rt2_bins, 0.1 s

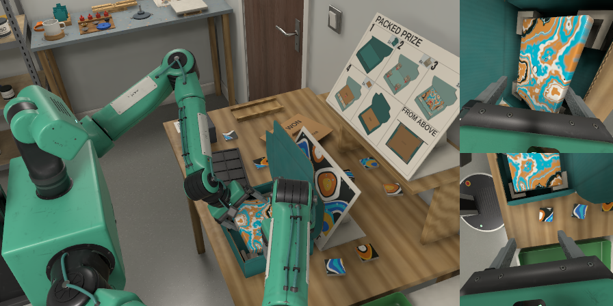R 520 -203 189, 1 18 -98, 100 1 2, 80. L 514 34 85, 61 2 -79, -79 -1 -62, 109. Base. Camera 231 -825 1020, 21 76 -62, 94 -33 -7

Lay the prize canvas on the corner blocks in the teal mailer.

0 128 128 128 128 128 128 69 129 128 121 127 144 128 0 128 128 128
